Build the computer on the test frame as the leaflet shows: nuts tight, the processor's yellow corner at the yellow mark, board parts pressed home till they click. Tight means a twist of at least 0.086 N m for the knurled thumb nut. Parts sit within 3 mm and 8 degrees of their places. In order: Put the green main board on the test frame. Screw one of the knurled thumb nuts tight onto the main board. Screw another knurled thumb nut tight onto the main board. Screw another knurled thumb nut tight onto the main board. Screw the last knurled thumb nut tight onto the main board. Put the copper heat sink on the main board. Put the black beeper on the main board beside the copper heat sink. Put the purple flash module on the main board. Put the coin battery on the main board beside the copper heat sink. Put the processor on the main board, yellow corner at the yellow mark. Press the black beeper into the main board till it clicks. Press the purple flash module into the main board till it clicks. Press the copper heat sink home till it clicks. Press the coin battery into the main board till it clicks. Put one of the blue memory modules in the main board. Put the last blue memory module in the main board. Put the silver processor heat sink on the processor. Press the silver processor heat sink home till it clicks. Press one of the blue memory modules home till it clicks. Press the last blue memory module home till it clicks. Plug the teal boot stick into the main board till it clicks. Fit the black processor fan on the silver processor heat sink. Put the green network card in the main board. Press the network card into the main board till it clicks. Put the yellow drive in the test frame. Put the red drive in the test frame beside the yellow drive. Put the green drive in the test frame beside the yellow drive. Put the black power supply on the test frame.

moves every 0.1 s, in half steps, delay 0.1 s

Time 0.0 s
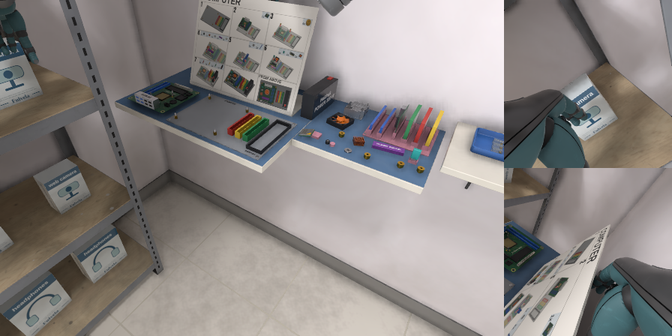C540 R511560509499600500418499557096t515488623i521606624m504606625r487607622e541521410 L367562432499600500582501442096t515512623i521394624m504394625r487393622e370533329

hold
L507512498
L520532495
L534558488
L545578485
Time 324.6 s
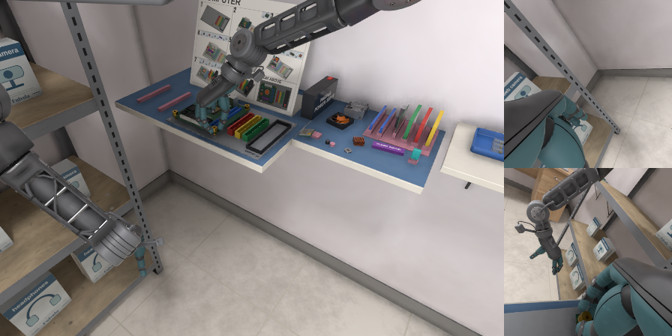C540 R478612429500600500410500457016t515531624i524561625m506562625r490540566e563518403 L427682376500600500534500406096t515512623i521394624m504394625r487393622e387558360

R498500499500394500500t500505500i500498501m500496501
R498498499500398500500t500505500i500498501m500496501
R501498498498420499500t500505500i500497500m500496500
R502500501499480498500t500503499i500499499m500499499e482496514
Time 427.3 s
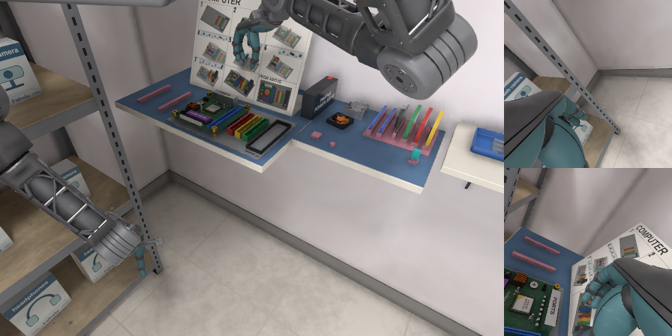C540 R505574461493599509438489578033t515523624i523571626m506572625r490540567e573534362 L427682376500600500534500406096t515512623i521394624m504394625r487393622e387558360

R615470481489488493500t500508500i500494500m500495500
R615486481489490493500t500503500i500496500m500495500
R612496482492490492500m500499500
R613510480492490492500t501510497i499492498m500493498r500500498
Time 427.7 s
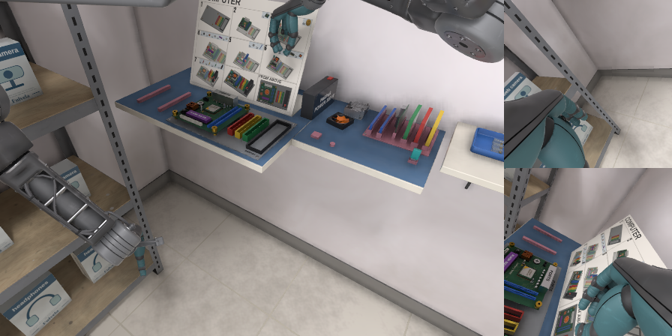C540 R529568457498600502432497573016t515531624i524562626m506563625r490540567e584519356 L427682376500600500534500406096t515512623i521394624m504394625r487393622e387558360

R613520480492490492500t500501500i500498500m500499500r500500499
R613538480492490492500t501512497i499494498m500494498r500500498
R613556480492488492500t499497502i501503501m500502501r500500501
R613572478492488492500t499497501
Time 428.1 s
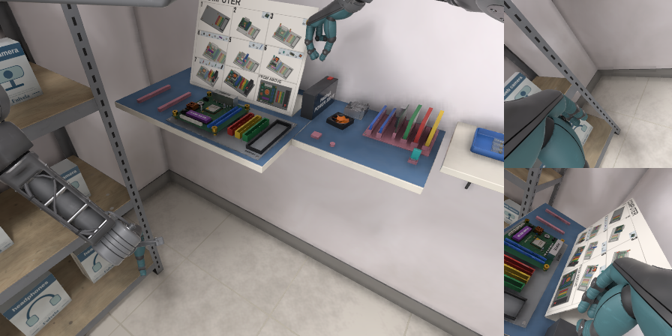C540 R553574452504600497427505568004t516538623i523557625m506558624r490540565e588512353 L427682376500600500534500406096t515512623i521394624m504394625r487393622e387558360

R613580478492490492500i501504501
R613584480492490490500
R611584480492490490500
R600576481494490490500
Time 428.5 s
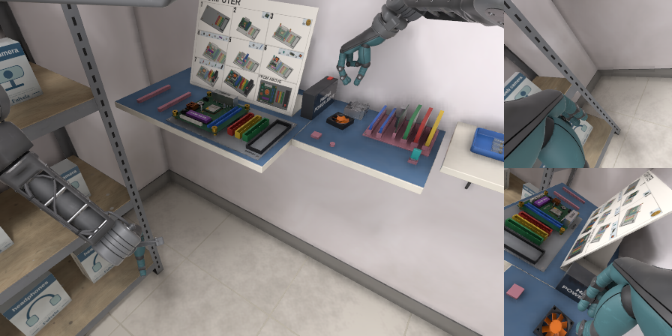C540 R577591448510599492422513562012t515533624i524560626m506561625r490540566e586517355 L427682376500600500534500406096t515512623i521394624m504394625r487393622e387558360

R585566483494492490500
R561546489496494493500
R537528493497496495500
R518514496
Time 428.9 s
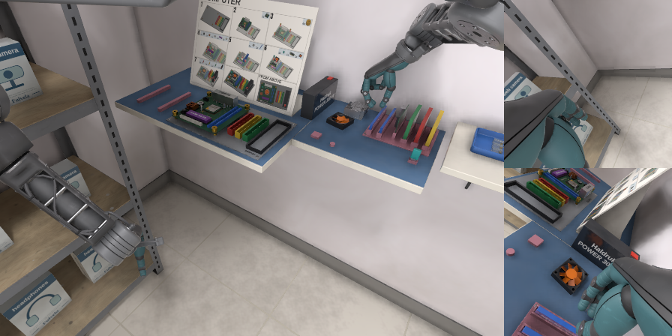C540 R593603445515598489420519557013t515533624i524561626m506561625r490540566e583521359 L427682376500600500534500406096t515512623i521394624m504394625r487393622e387558360

hold
hold
hold
hold
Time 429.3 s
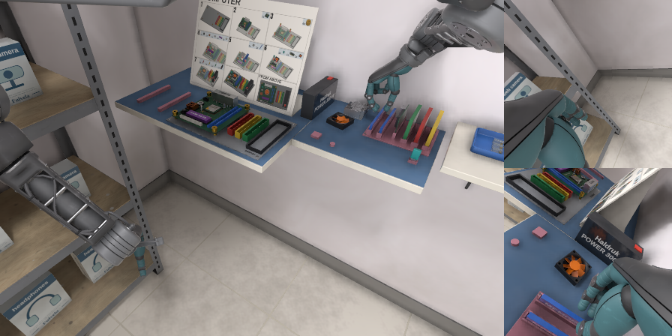C540 R594604444516598488420520556013t515533624i524561626m506561625r490540566e583521360 L427682376500600500534500406096t515512623i521394624m504394625r487393622e387558360

R499512502
R499524502
R499532502
R500528500
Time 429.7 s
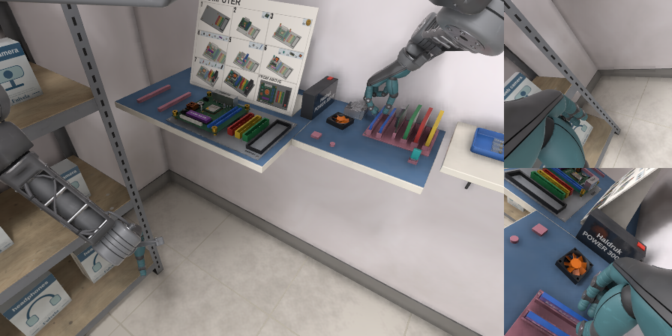C540 R594608445516598488420520557013t515533624i524561626m506561625r490540566e581523361 L427682376500600500534500406096t515512623i521394624m504394625r487393622e387558360

R500518500
hold
hold
R500500500t500505500i500494500m500495500
hold
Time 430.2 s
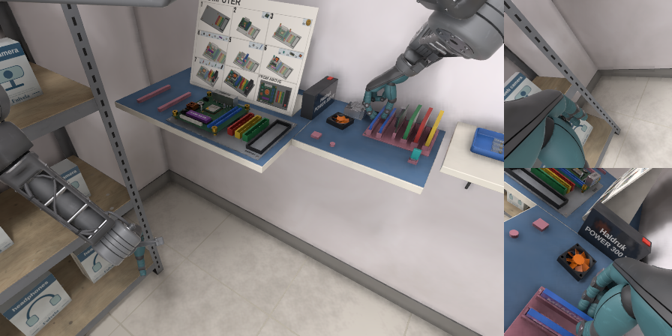C540 R594610445516598488420520557013t515533624i524560626m506561625r490540566e580524362 L427682376500600500534500406096t515512623i521394624m504394625r487393622e387558360

Rt500505500i500494500m500495500
Rt500501500i500499500m500494500
Rt502520492i497489495m499491495r500500499
Rt506539478i495479490m498482489r500500497
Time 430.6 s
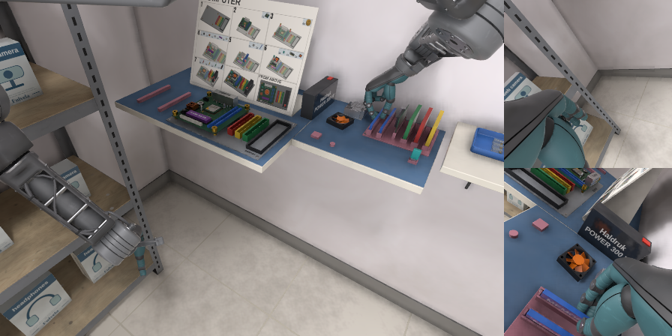C540 R594610445516598489420520557005t515536625i524556626m507556626r490540566e580524362 L427682376500600500534500406096t515512623i521394624m504394625r487393622e387558360

Rt509551463i493472484m498475482
Rt509548465r500500497
R502498499i494472484r500500497
R502488499
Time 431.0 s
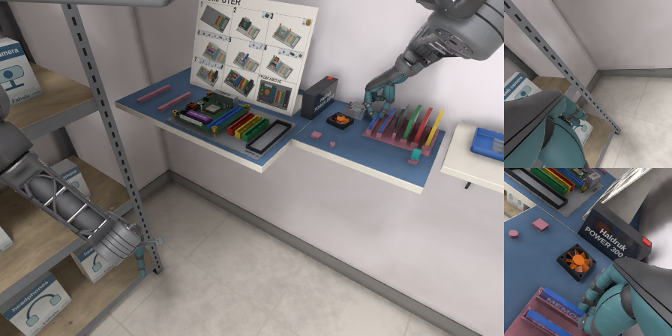C540 R594610445516598489420520557000t515540623i524555625m506555625r490541563e580524362 L427682376500600500534500406096t515512623i521394624m504394625r487393622e387559360

R502476499m498474483r500500497
R502464501
R504460501m498475483r500501497
R505468503
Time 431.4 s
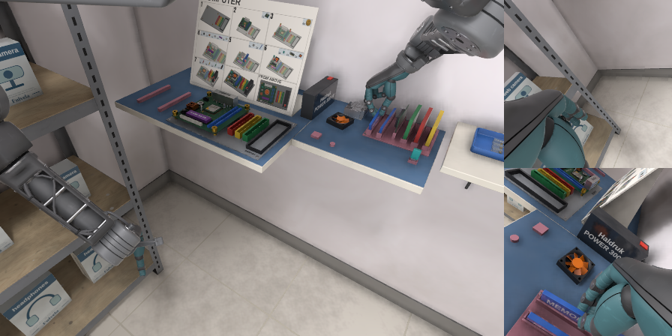C540 R594606444516598489420520556000t515540623i524555626m506555625r490541559e582522360 L427682376500600500534500406096t515512623i521394624m504394625r487393622e387558360

hold
Rt508546467i493471484r500501498
hold
R500498500
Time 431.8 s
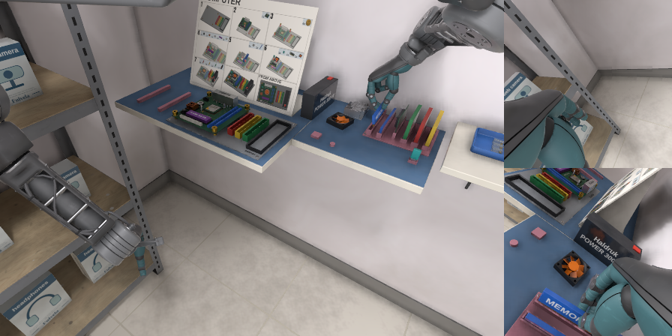C540 R594603445516598488420520556000t515541623i524555626m506556625r490542557e583521360 L427682376500600500534500406096t515512623i521394624m504394625r487393622e387558360

R489490501
R475480502501500502500
R452462502
R431446503501500504500
